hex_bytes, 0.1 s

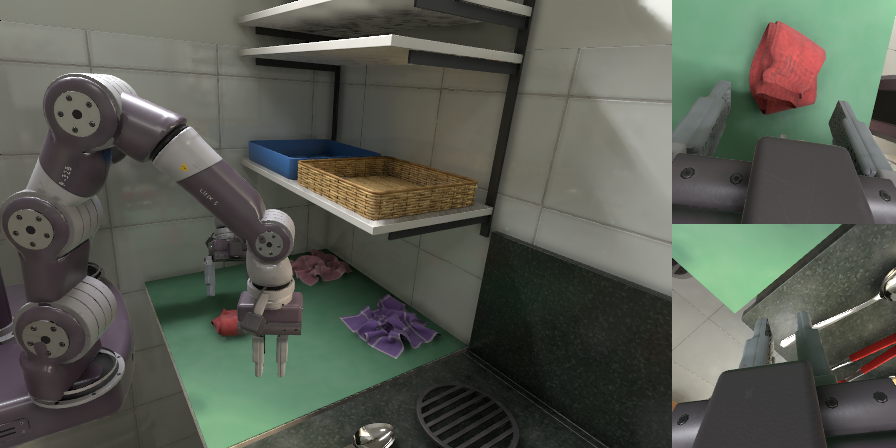R -79 433 538, 0 100 -1, 100 0 7, 24. L -228 495 890, 15 86 -49, -83 -16 -54, 94. Base. Camera 1415, 2 33 95, 100 -6 0

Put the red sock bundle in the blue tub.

800800800800800800BE980D8067FE7F2804982012800800800
